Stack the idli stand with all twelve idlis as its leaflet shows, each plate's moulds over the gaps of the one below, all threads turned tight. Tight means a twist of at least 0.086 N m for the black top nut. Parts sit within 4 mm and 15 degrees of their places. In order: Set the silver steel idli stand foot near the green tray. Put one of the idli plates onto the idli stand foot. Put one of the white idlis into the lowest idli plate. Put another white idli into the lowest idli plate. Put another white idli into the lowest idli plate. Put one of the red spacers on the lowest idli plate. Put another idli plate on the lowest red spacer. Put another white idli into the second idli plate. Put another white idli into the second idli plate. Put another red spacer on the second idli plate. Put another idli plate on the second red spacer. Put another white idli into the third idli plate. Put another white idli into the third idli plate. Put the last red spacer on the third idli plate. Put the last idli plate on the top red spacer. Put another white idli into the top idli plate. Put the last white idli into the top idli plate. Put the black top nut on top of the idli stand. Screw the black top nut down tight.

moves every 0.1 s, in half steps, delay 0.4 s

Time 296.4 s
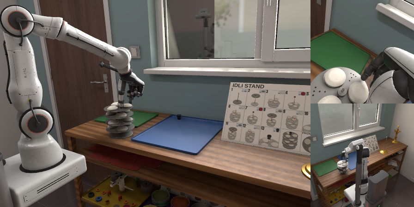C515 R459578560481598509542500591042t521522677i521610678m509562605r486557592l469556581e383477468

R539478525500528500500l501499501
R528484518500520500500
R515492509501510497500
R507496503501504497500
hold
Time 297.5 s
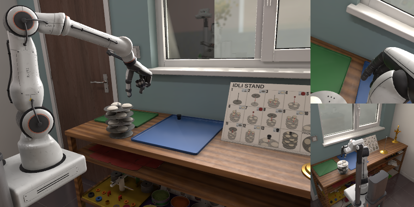C515 R472566568484598513564500577042t521522677i521610678m508562606r486557594l470555584e385477470

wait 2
Rt500498501i500503501
Rt500489502i500513502
Rt500477501i500523501
Rt500475500i500531498
Rt500474497i500520498
Ri500512497
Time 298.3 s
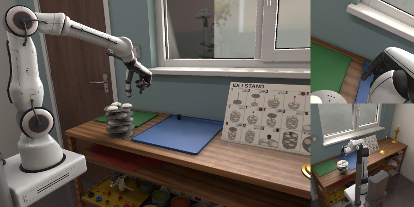C515 R471567568484598513564500577044t521522677i521611678m508562606r486557594l470555584e385477470

hold
hold
hold
hold
hold
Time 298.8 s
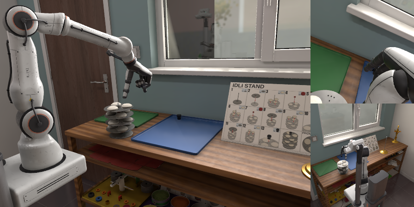C515 R471567568484598513564500577096t521487676i521645677m508562606r486557594l470555584e385477470

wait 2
R502502503t500508501i500490502
R507504507500502500500t500514501i500484502
R514506515499504498500t500515501i500484501
R521510522499506498500t500512500i500488500
R527516531499508498500t500513500i500489500
R532518536498510497500t500513500i500488500
R534520538498510497500t500512500i500488500
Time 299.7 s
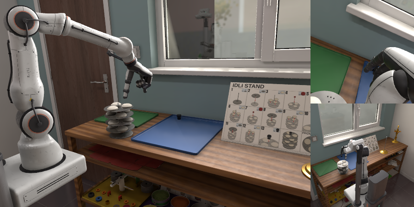C515 R472567569484598513564500576086t522493676i521638678m508562606r486557594l470555584e386477470

R535520540500510496500t500510499i500488493
R536518539498510494500t500509495i501488485
R537518540497512495500t500510489i502488480
R535518540498512497500t501509484i502491486
R536520539500510496500t500504491i501497494
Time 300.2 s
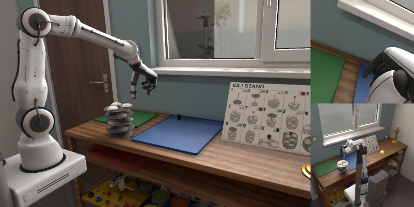C515 R480572577486598512570501571055t521514677i521617678m508562606r486557594l470555584e394479478

R538518537500510496500t501505489i500498499
R538518537498510494500t501505493
R538518537498510494500
R538520537498512497500t500503499i500499500
R538520537498512497500t499498502
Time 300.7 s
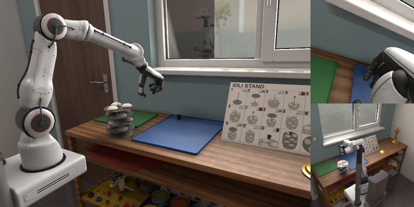C515 R491578588490599510577501564030t522529661i523599657m508562606r486557594l470555584e404482488

R539518535497510495500t500501502i501496499m501500498r500500499l501500499
R539518532498510494500t501502500i500499500m501500500r500500501l501500500
R542518533500510496500t501503498r500500501l500500501
R544520531498510497500m500500501l500500501
R544518529498510497500i500501500
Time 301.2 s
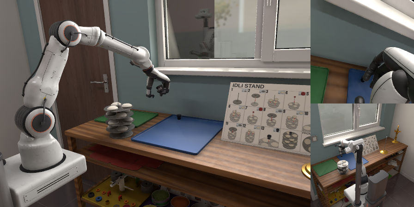C515 R501584599493599508583502556025t523534655i524598657m508562606r486557594l470555584e413489499

R547518525498510497500r500500499
R548518517497510495500
R549520499497512495500
R547522484498512497500
R539530480498510497500
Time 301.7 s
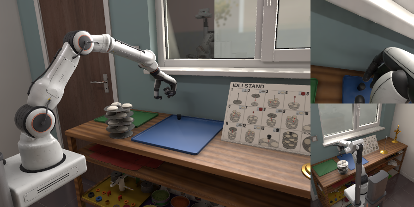C515 R513589608495600506587501549022t524536654i524597657m509562605r486557594l470555585e421499510

R530544483498510497500
R519552488498510497500
R510552494498510497500
R503544498498508497500
R501536497498506497500
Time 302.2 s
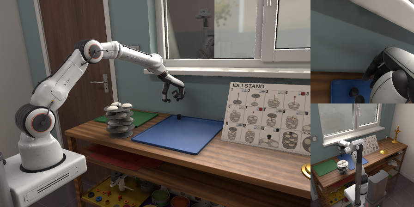C515 R526596608497600503592501540023t524536654i524598656m509562605r486557594l470555585e429508515

R499526498496504498500
R499514498
R499504498499502498500
hold
hold
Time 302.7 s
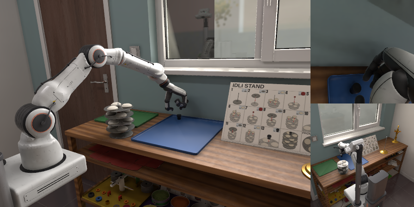C515 R529608606499600501595501533023t524536654i524598656m509562605r486557594l470555585e431513519

hold
hold
hold
R497496499
hold
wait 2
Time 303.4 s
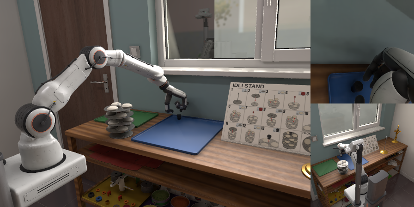C515 R529612606500600500595500531023t524536654i524598656m509562605r486557594l470555585e432514520

R512504504500504500500
R521512508502508499500
R519522507
R508526502500502500500
R502524499
R499520498
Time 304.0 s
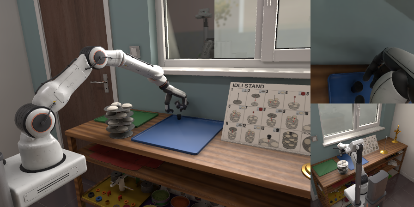C515 R530612607500600500596500530023t524536654i524598656m509562605r486557594l470555585e432515520

R499508498502500499500
hold
hold
hold
Rt500503500i500497500
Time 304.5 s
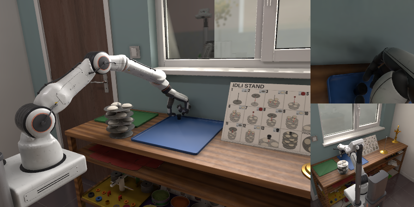C515 R533619608500600500596500527023t524536654i524598656m509562605r486557594l470555585e435520523

Rt501505500i501495500
Ri501495500
Ri501495500
Rt500502500i500495500
Ri500495500
Rt500502500i500495500
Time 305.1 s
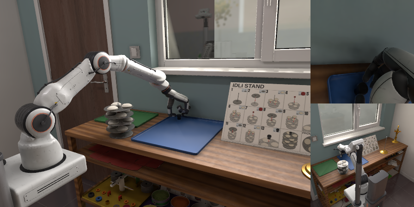C515 R533619608500600500596500527017t524539654i524594657m509562605r486557594l470555585e435520522

Rt500503500i500498500
Rt500501499i500498498
Rt500505498i501494497m500500496r500501496l500501497
Rt501509496i502490495m500499495r500500496l501501496
Ri502490496m500500495r500500496
Rt501511496i502489496m500500495r500500496l501501496
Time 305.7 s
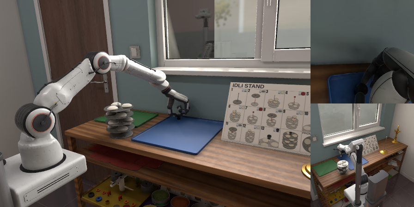C515 R533619608500600500596500527011t524542655i525588657m509562605r486557594l470555585e434520522

Rm500500495r500500496
Rm500500496r500501496l501501497
Rt501512496m500500496r500501496l500501497
Rm500500496r500501496l500501497
R499496498m500500496r499501496l500501497
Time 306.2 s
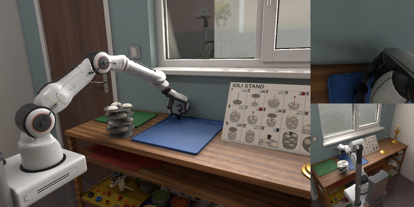C515 R533619608500600500596500527010t525543654i525587656m509562599r486557589l470557580e435520522

R499484498
R496468498m500502498r499502498l500501497
R482456490500490500500
R466456484500480500500
R460462478500472500500m500501499r500502499
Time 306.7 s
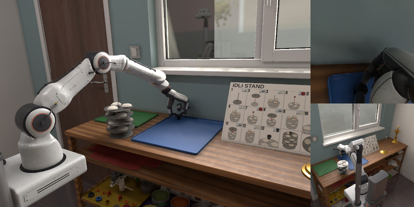C515 R533619608500600500596500527010t525543655i525587657m509561592r486558582l469559575e434520522

R460472478499466503500
R463478479499464503500
R461476480501464502500
R461476480501464502500
R461478480501464502500
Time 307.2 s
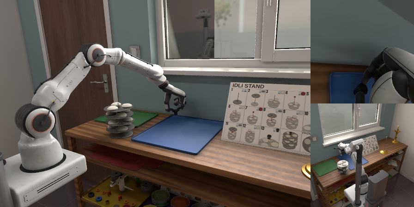C515 R527609605501600500592499539011t525543655i525587657m509564590r485560580l469560572e430510517

R461480480499464503500
R461480480499462503500
R460478478502462503500
R460478478502464503500
R459478481502464503500
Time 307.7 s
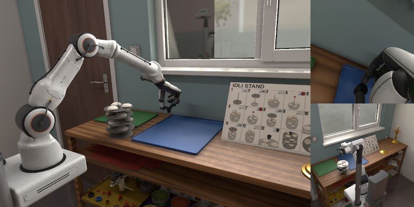C515 R517603600501600500574499568011t525543655i525587657m509564589r486561580l469560572e425499508

R459480481499464503500
R461480480499464503500
R461478480500464504500
R461480480500462504500
R459480481501462502500
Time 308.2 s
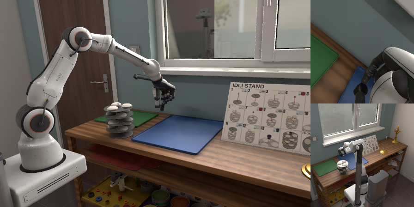C515 R506598595501600500546499589011t525543655i525587657m509564589r486561580l469560572e421494501

R458480479499464503500
R458478479499464503500
R461478480499464503500
R461480480499464503500
R461480480498464504500
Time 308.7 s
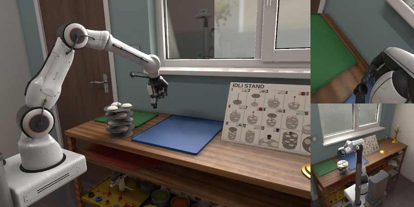C515 R496593590501600500514499599011t525543655i525587657m509564589r486561580l469560572e419491496

R458480479498464504500
R460480478499464503500
R461480480499464503500
R459480481498462504500
R459480481498464504500
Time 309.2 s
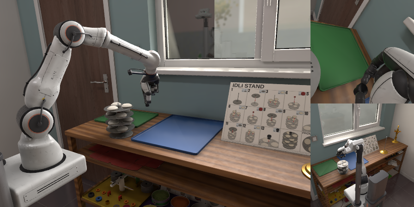C515 R485587585501600501480500598011t525543655i525587657m509564589r486561580l469560572e417489494

R458480479498464504500
R460478478497464502500
R461480480497464502500
R458480479499462503500
R458480479499462503500
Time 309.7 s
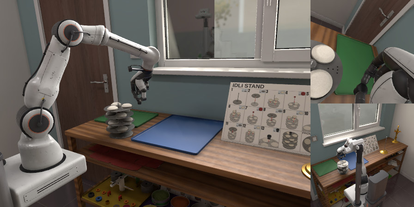C515 R474582580501600501448500585011t525543655i525587657m509564589r486561580l469560572e416488493

R458478479497464502500
R458480479497464502500
R458480479497464502500
R459480481497464502500
R462480481497466502500
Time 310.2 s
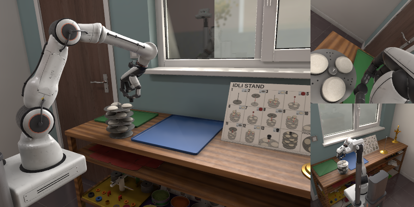C515 R463577574501600502422500562011t525543655i525587657m509564589r486561580l469560572e413487493

R471486485497474502500
R481490488497484502500
R490494495498492504500
hold
hold
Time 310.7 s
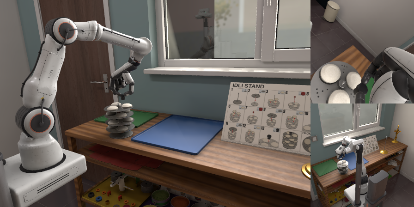C515 R453572570501600501407501536011t525543655i525587657m509564589r486561580l469560572e410486493

hold
hold
R496502490
R494504483
R490506473
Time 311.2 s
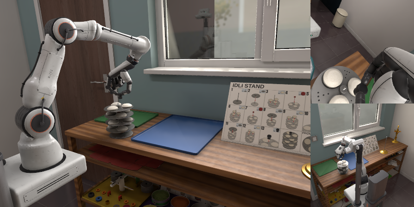C515 R450570568500600501403500526011t525543655i525587657m509564589r486561580l469560572e410486494

R487508468
R490508473
R495508484499500498500
R498506494
hold
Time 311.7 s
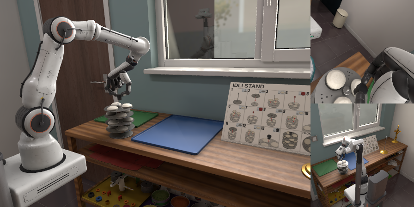C515 R449571565499600500403499526011t525543655i525587657m509564589r486561580l469560572e408485492

hold
hold
R498502497
R500504496
R500506496
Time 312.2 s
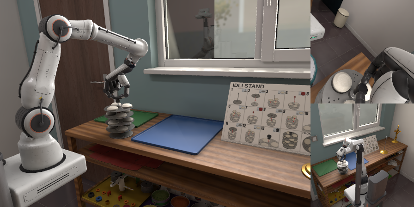C515 R447573561500600500404500526011t525543655i525587657m509564589r486561580l469560572e406484490

R499506498
R499504498
hold
hold
hold
